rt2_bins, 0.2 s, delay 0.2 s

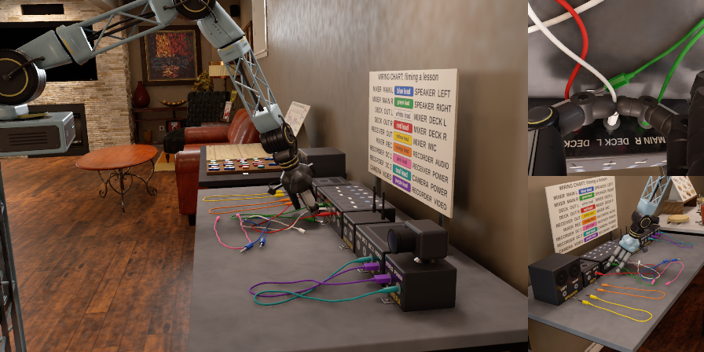R 878 8 32, 43 4 -90, 11 99 9, 0, tips 0 -11 156, 30 102 174, 0 8 158, -30 104 173. Camera 285 -1398 469, 29 94 -20, 95 -30 -3

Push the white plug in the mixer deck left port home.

0 124 129 128 128 128 128 254 128 123 131 128 128 129 128 135 134 128 132 125
